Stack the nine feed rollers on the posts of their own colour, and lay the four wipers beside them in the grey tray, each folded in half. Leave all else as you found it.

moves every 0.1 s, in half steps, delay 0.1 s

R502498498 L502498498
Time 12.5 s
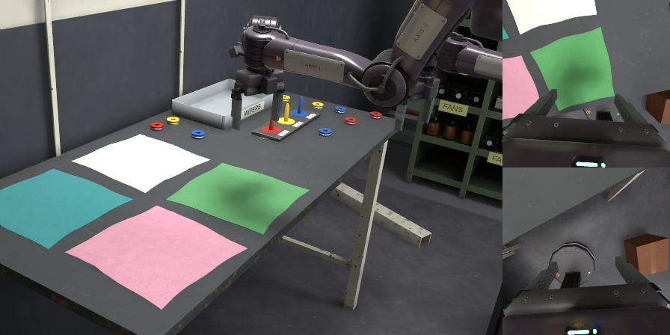C526 R618642618500600500578500562110e681588552 L509630570500600500578500562110e569581515

B502498501
B507494504
B513488508
B520482512
B527476516
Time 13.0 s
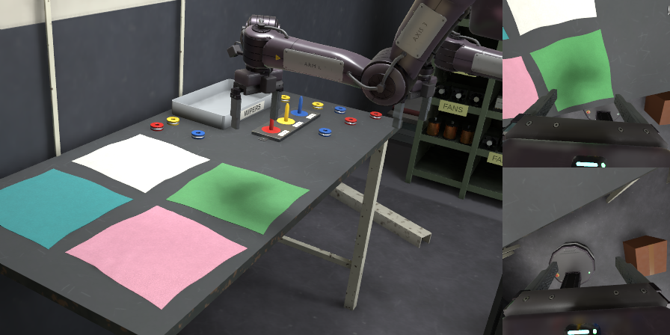C526 R616641621500600500577500564110e681588557 L508630572500600500577500564110e569581518

B533471519
B538466522
R502500500 B542463525
B545460528
B548458529
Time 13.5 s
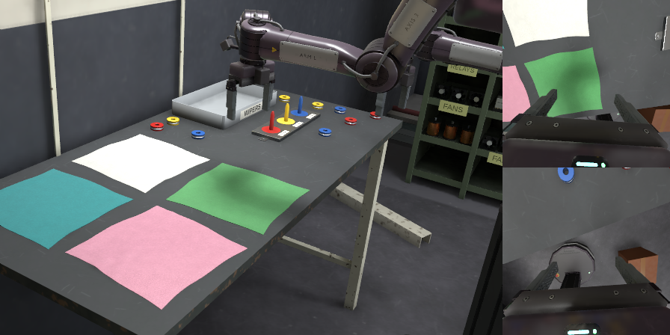C526 R608642647500600500572500570110e678588584 L504630589500600500572500570110e570581537

B550456530
B552455530
B552455531
B551456530
B549457529
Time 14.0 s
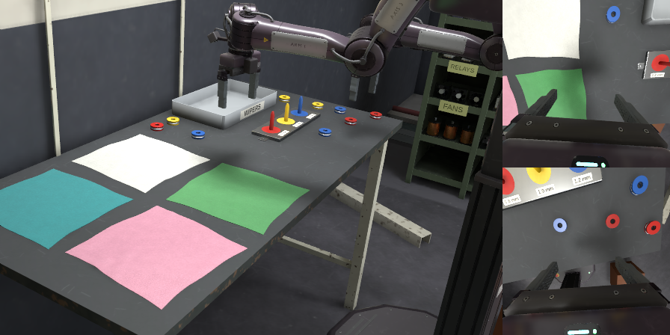C526 R593642679500600500563500578110e670588625 L497630609500600500563500578110e568581565

B546459528
B543462526
B539466523
B534470520
B528475517
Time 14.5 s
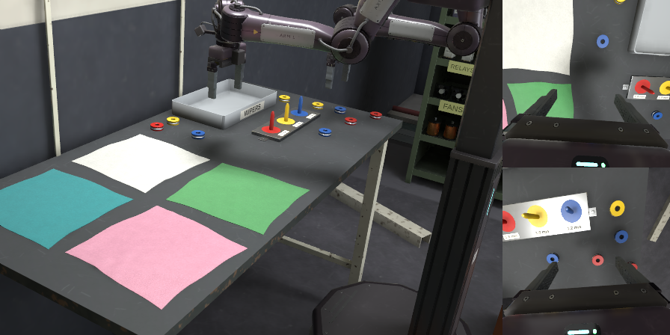C526 R577642706500600500555500583110e659588660 L488630627500600500555500583110e563581591

B522480514
B516486510
B509491506
hold
hold
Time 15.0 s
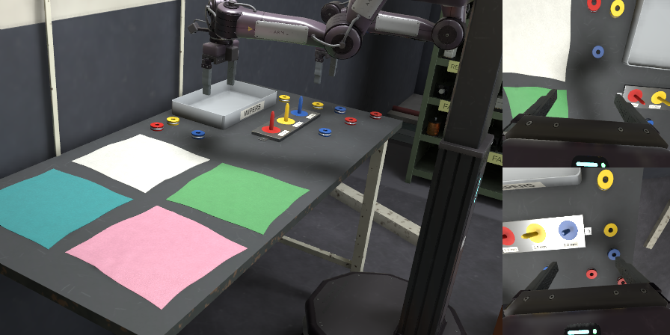C526 R570642715500600500552500586110e653588675 L485630633500600500552500586110e561581602

hold
hold
hold
hold
hold
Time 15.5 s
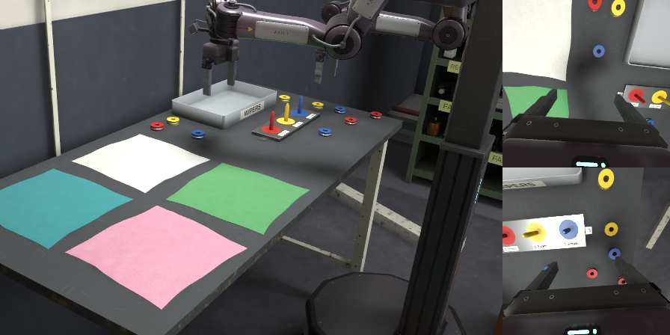C526 R570642715500600500552500586110e652588675 L485630632500600500552500586110e560581602

hold
hold
hold
hold
L502502500
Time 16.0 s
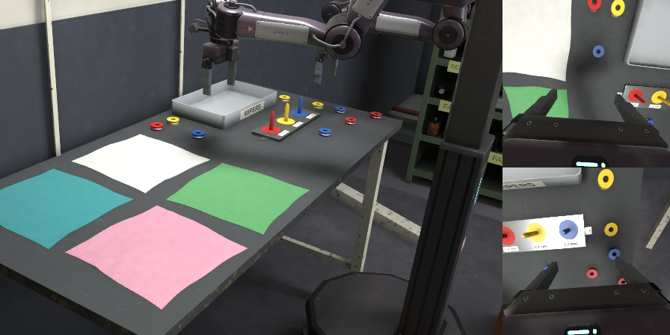C526 R570642715500600500552500586110e652588675 L485630632500600500552500586110e560581602

Re496506501 L502504500e494504497
Le496506499
hold
L502498498
hold
hold
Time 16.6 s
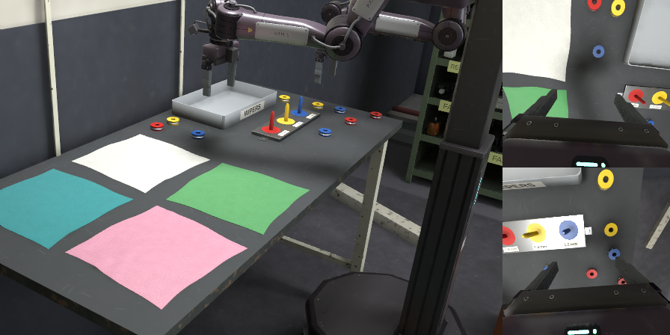C526 R570642715500600500552500586110e652589675 L485631632500600500552500586110e561582602

R501502508500500500460
R501506518500500500460
R501514535500500500460
R501520551
R499524564
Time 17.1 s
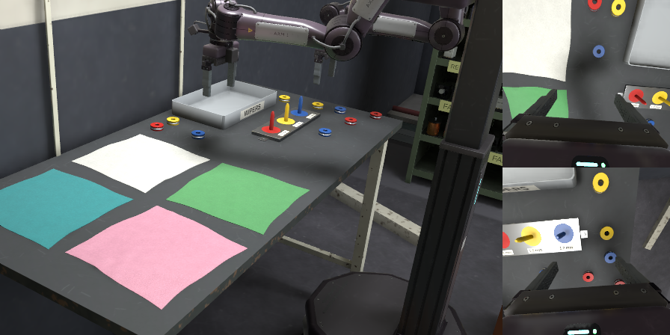C526 R570644721500600500552500586104e650589676 L485631632500600500552500586110e560582602

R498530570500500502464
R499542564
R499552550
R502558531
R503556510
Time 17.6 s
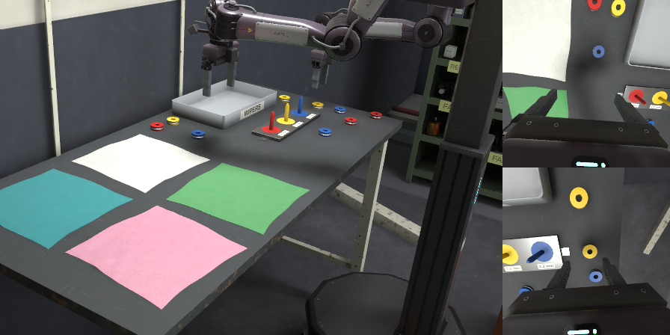C526 R569656737500600499552501586060e641589681 L485631632500600500552500586110e561582602

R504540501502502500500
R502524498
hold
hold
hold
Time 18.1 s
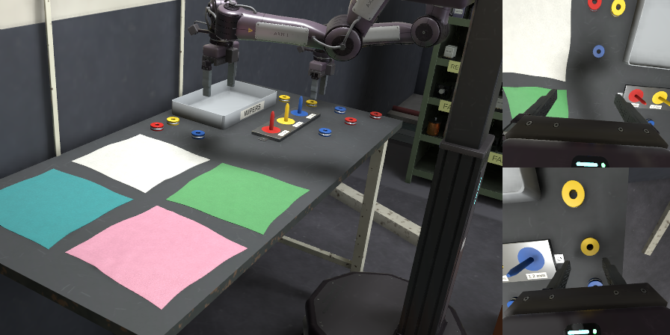C526 R570664737500600500552500585060e640589683 L485631632500600500552500586110e561582602

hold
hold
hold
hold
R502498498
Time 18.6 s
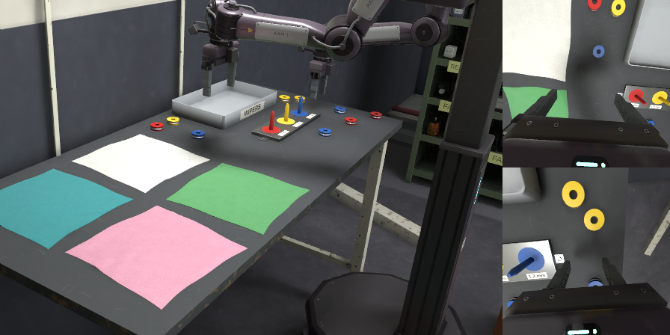C526 R570664737500600500552500585060e640589683 L485631632500600500552500586110e561582602

hold
hold
R497498504500496500496
R488498512500494500500
R476498527500490500500
R466500538500484500500
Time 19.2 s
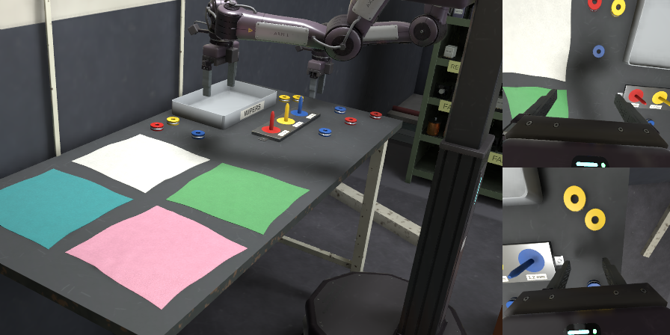C526 R568664739500600500550500587060e639589685 L485631632500600500552500586110e561582602

R459500547500480500500
R455502550500480500500
R457510547500480500500
R469518536500482500500
R483518518500488502500
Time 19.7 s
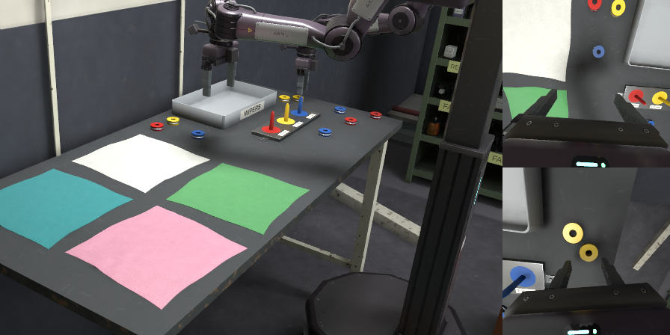C526 R556666752501600499533500594056e626584698 L485631632500600500552500586110e561582602

R495514505502494502500
R502508498502496500500
R502500498
hold
hold
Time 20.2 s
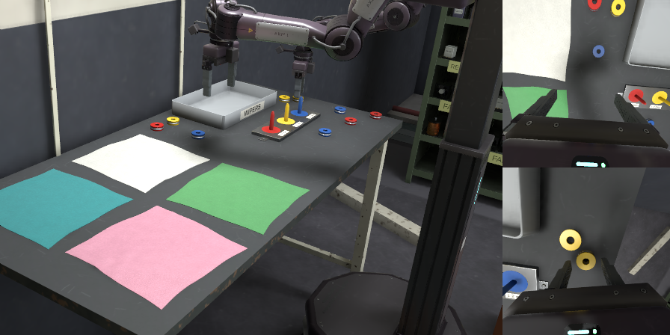C526 R555669754500600500528500596056e622582702 L485631632500600500552500586110e561582602

R500504498
R500510498
R502518498500502502500
R504524499
R502520498
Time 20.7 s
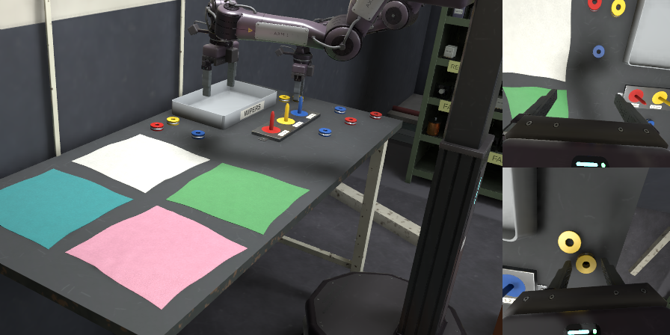C526 R554672754500600500529500596056e621581703 L485631632500600500552500586110e561582602

R500512500
hold
R502504498500500500474
hold
hold
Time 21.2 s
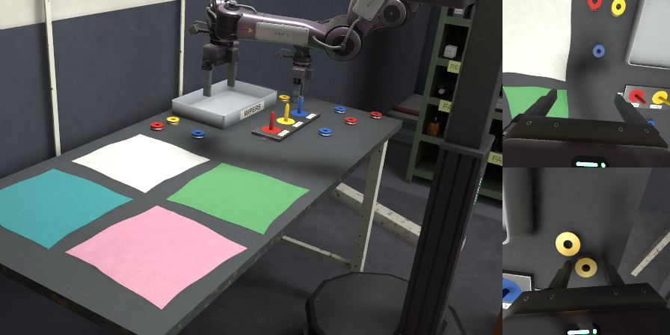C526 R554674754500600500529500596056e619580704 L485631632500600500552500586110e561582602

hold
hold
hold
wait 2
R503492496
R503478496
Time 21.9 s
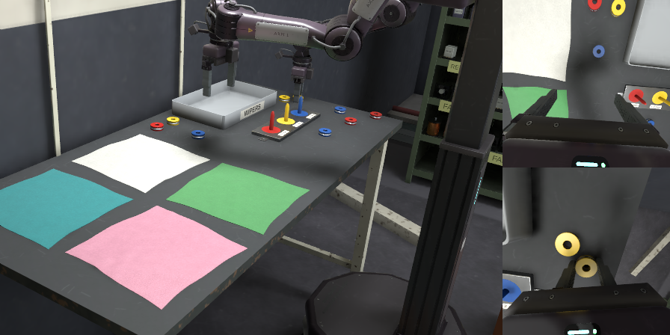C526 R554674754500600500529500596039e619580704 L485631632500600500552500586110e561582602

R502450498
R503428496500502502500
R500412486500506500500
R496408469500510500500
R488426444500510500500
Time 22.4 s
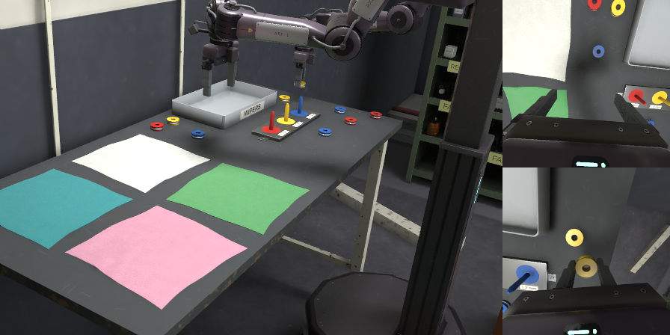C526 R554657752499600500532500595039e624584699 L485631632500600500552500586110e561582602

R481452419498510500500
R479476406498512498500
R477492402500512498500
R478498400500510500500
R480498398500510502500
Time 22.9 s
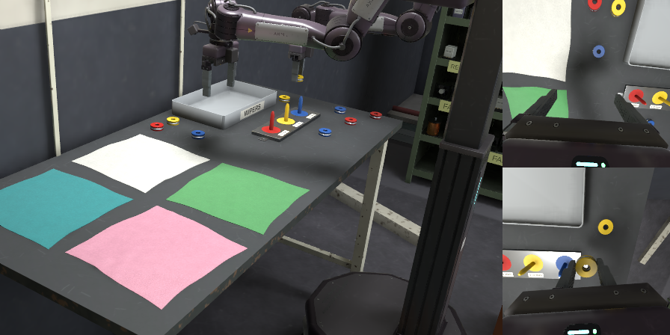C526 R548649729500600500542500591039e629587688 L485631632500600500552500586110e561582602

R480498400500510500500
R480500400500510500500
R480498400498510500500
R479500402498510500500
R481510417
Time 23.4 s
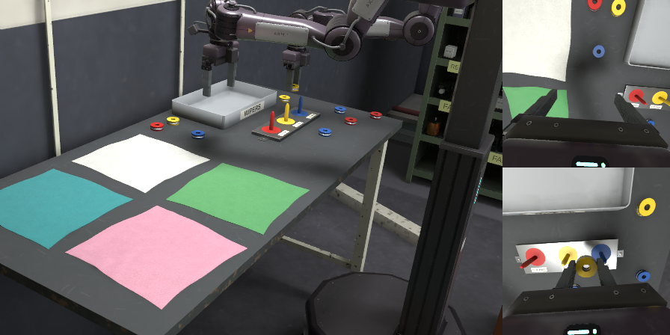C526 R542649702500600500551500586039e631588682 L485631632500600500552500586110e561582602

R487522436
R493524463
R500522486
R502514498
hold
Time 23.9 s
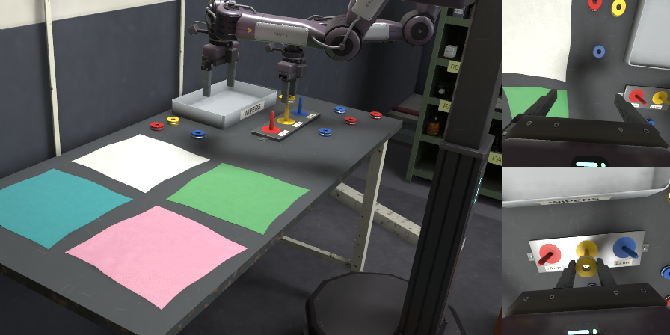C526 R539655690500600500552500585039e629587679 L485631632500600500552500586110e561582602

hold
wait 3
R504498503
hold
hold
hold
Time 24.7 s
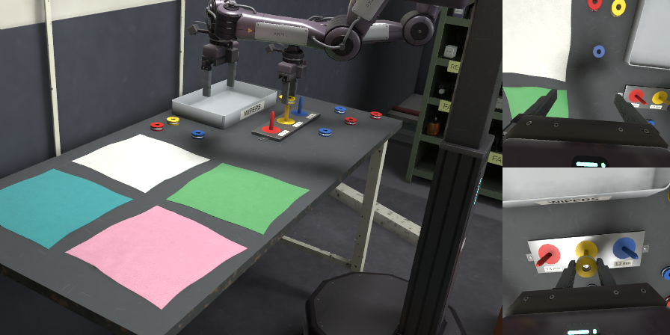C526 R539655690500600499552500586039e629587679 L485631632500600500552500586110e561582602

R502500500
R501504504502500500500
R501506504
R502508502
R502508500
R502508500
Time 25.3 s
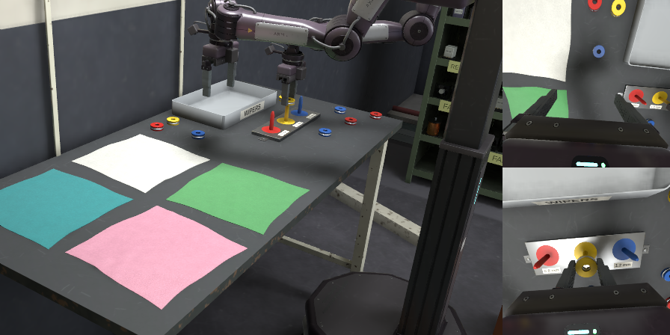C526 R539657691500600500552500586039e628587680 L485631632500600500552500586110e561582602

R502508500
R502508500
R502510500
R504512501
R504510501
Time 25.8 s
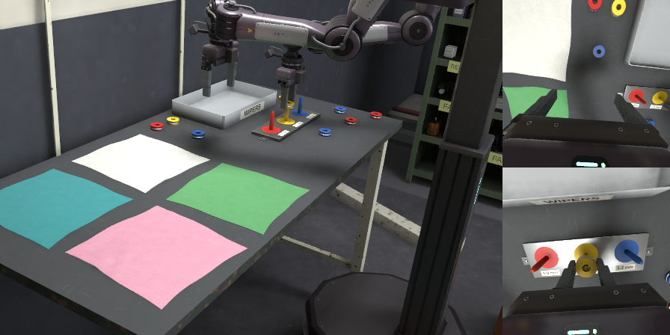C526 R539660690500600500552500586039e628587679 L485631632500600500552500586110e561582602

R504508503
R504508503
R504510501500502500500
R504510501
R504508503
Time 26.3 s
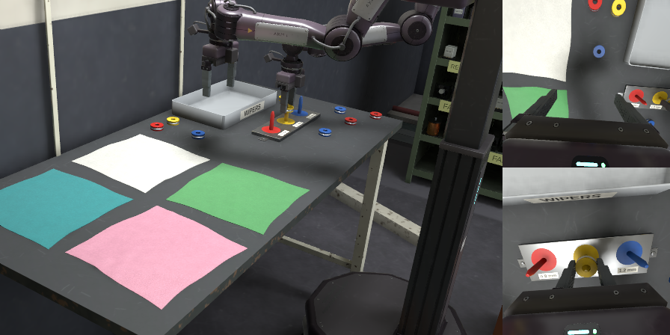C526 R539663690500600500552500585039e627587679 L485631632500600500552500586110e561582602

R504508503
R504510501
R504510501
R504510503
R504510503
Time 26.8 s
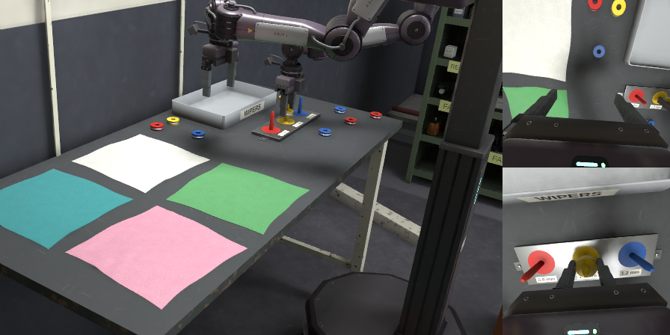C526 R539666690500600500552500585039e626587679 L485631632500600500552500586110e561582602

R504510501
R504510501
R504508503
R504508503
R504510501
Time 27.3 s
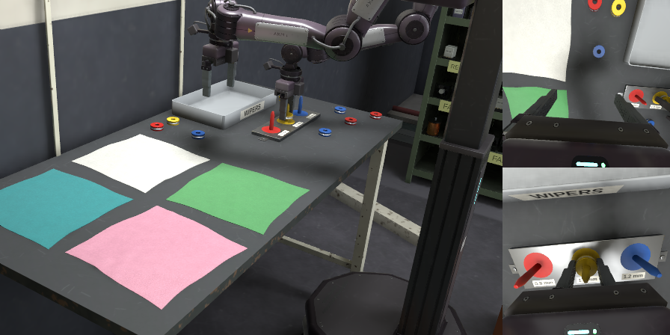C526 R539669690500600500552500585039e625586679 L485631632500600500552500586110e561582602

R504510501
R504506503
hold
hold
R504498501500500500517
hold
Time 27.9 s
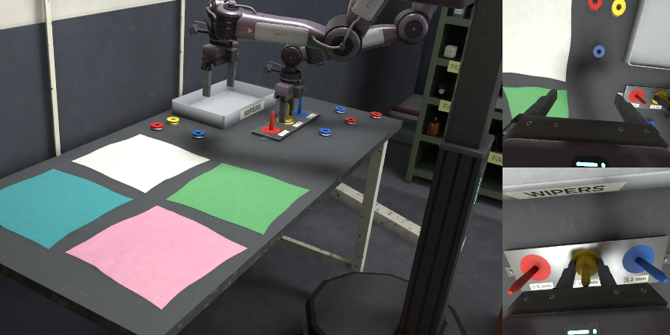C526 R539671690500600500552500585039e624586679 L485631632500600500552500586110e561582602

hold
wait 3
R502500500
hold
hold
R502488500
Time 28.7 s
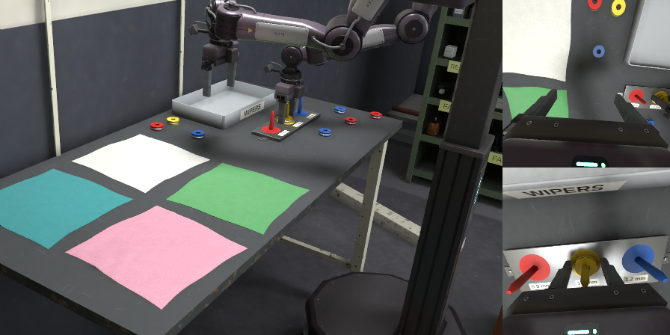C526 R539671690500600500553500585056e624586679 L485631632500600500552500586110e561582602

R502474500
R502452500
R504432499
R513418496
R526418489
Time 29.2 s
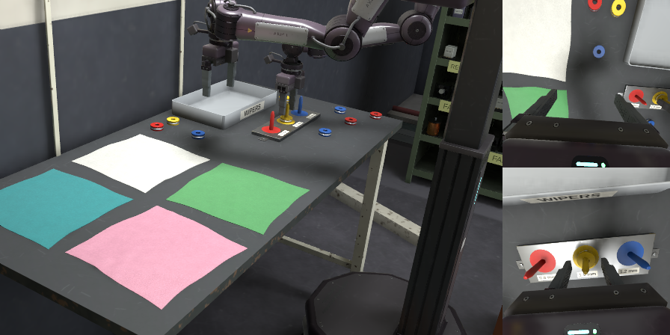C526 R539662690500600500552500585056e628587679 L485631632500600500552500586110e561582602

R554448473
R578480458
R590498452
R590508452
R581530457
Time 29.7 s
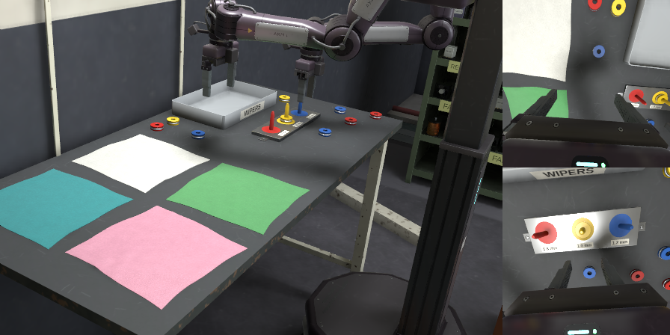C526 R554650682499600500552500585056e645589679 L485631632500600500552500586110e561582602

R567552465500498500500
R543566478
R522568489
R509552495
R504532499
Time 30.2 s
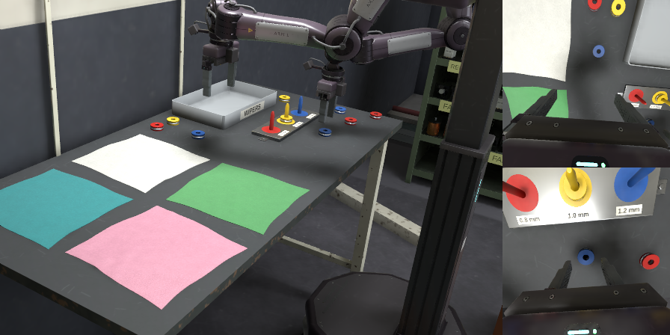C526 R569664674500600500552500586056e657588677 L485631632500600500552500586110e560582602

R502512500
R502502500
hold
hold
R500502500
R500508500 L502498500
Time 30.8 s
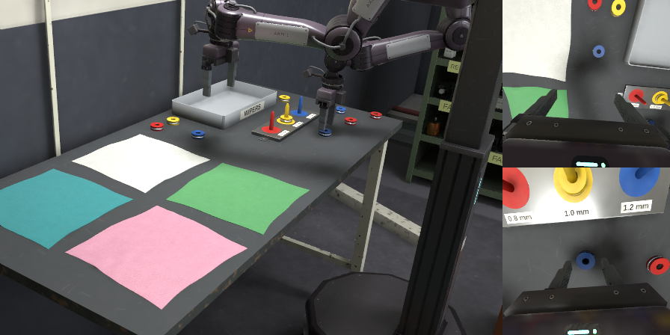C526 R569668674500600500552500586056e657588676 L485631632500600500552500586110e560582602

R502518500
R502524500500502500500
R502520498
R502512498
R502506500
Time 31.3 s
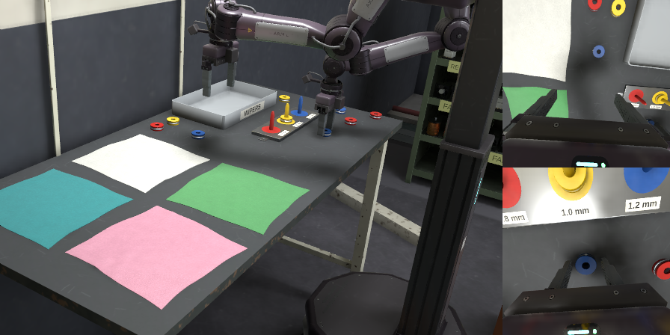C526 R569673674500600500553500585056e655588675 L485631632500600500552500586110e560582602

hold
hold
R502498500500500500474
hold
hold
hold
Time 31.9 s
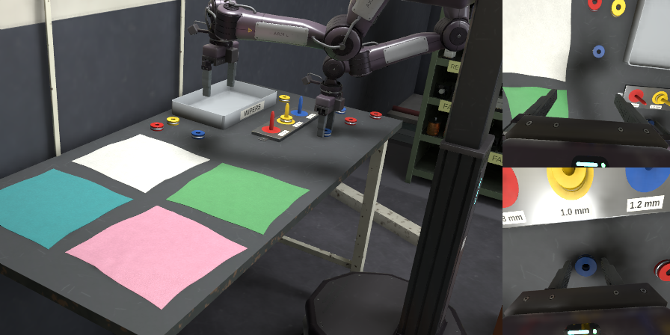C526 R569674674500600500553500585051e655588675 L485631632500600500552500586110e560582602

hold
hold
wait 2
R502488498
R502474498
R502452500
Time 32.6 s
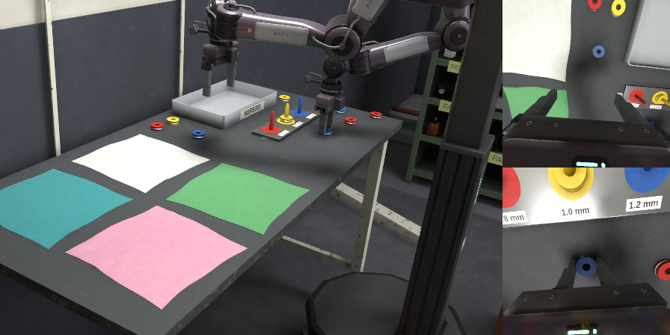C526 R569672674500600500553500585039e655588675 L485631632500600500552500586110e560582602

R502432502
R496418512
R490414525
R479428550
R468452570
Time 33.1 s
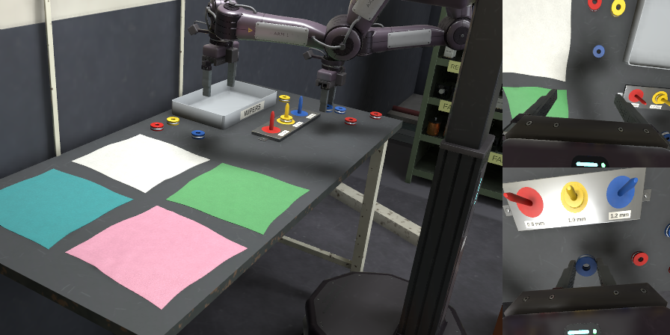C526 R567653678500600500552500585039e658588679 L485631632500600500552500586110e560582602

R462476582
R462492588
R461498590500500500500
R464500586
R469510574
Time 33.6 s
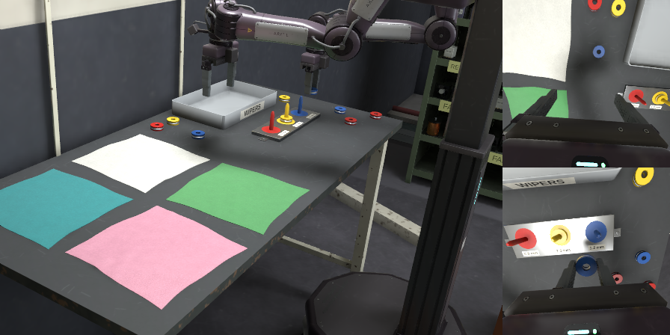C526 R557648701500600499552500585039e646589679 L485631632500600500552500586110e560582602

R476522557
R488526531
R496522512
R502512502
hold
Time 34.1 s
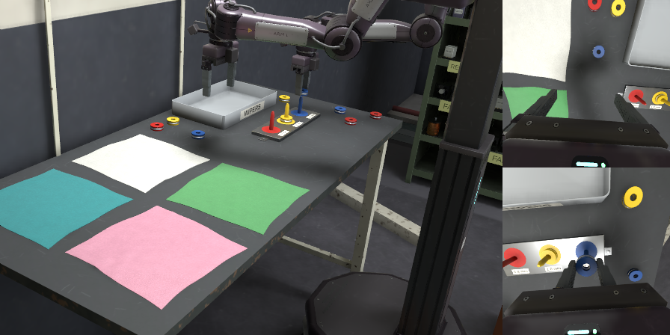C526 R552654712500600500552500585039e637589681 L485631632500600500552500586110e561582602

hold
hold
hold
R502502500
R502506500500498500500
R502508498
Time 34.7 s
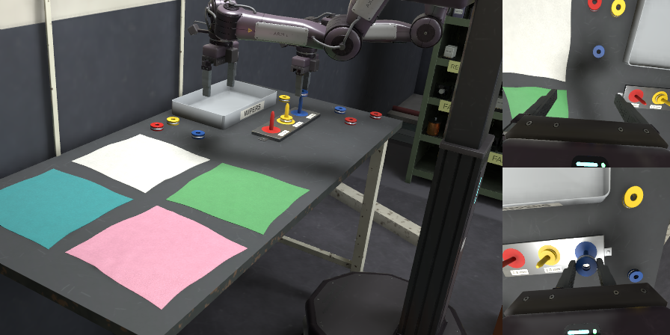C526 R552655712500600500552500585039e637589681 L485631632500600500552500586110e561582602

R502508498
R502508498
R502508500
R502510500
R502510500
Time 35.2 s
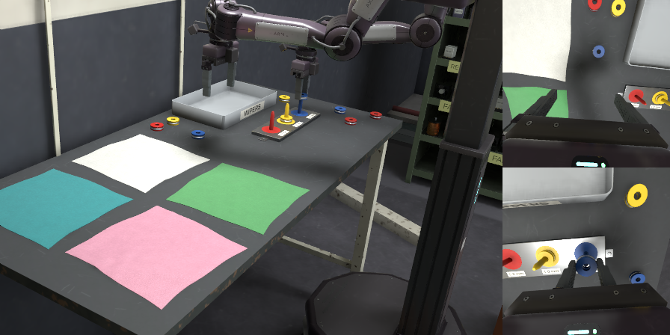C526 R552658712500600500552500586039e636589681 L485631632500600500552500586110e561582602

R502508500
R502508500
R502510500
R502510500
R502508500
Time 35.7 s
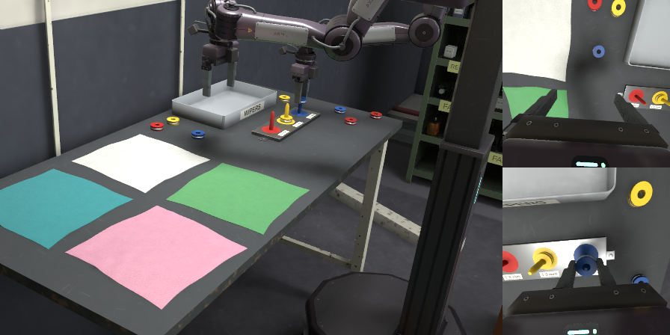C526 R552661712500600500552500586039e636589681 L485631632500600500552500586110e561582602

R502508500
R502510500
R502510500
R502508498
R502508498
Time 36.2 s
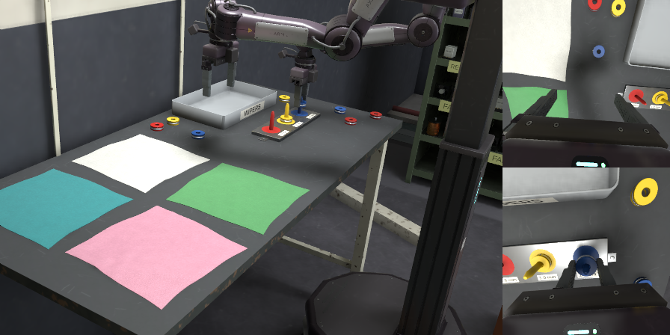C526 R552664712500600500552500586039e635588681 L485631632500600500552500586110e561582602

R502510500
R502510500
R502510498
R502508500
R502508500
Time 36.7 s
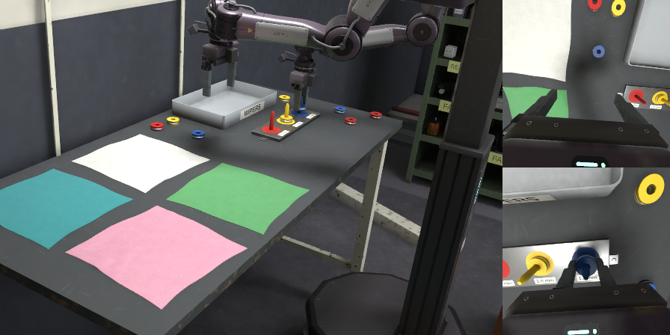C526 R552667712500600500552500586039e634588681 L485631632500600500552500586110e561582602

R502510500
R502510500
R502508500
R502508500
hold
